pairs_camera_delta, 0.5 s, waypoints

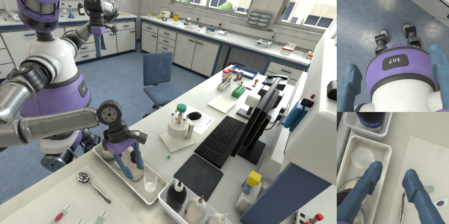R -113 192 557, 29 91 28, -59 40 -70, 33. L -348 -318 867, -11 79 61, 10 62 -78, 100. Camera 1609, 11 -79 -61

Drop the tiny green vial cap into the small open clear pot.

R: position x=+78 y=-21 z=+82 rotation rx=+4.2 ry=-0.1 rz=+3.6 grip=-8 | L: position x=+0 y=+0 z=+0 rotation rx=+0.0 ry=+0.0 rz=+0.1
